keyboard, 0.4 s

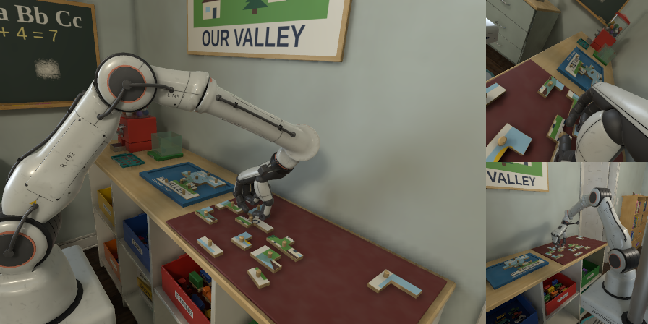R 49 443 781, 1 100 0, -67 1 74, 8, tips 25 46 154, 25 88 157, 9 62 105, -14 57 94, -30 56 85. Base. Camera 479, 2 33 94, 100 -5 0

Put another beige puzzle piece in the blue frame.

> d1 f17 w1 x5 thumb 0 4 0 index 1 -5 0
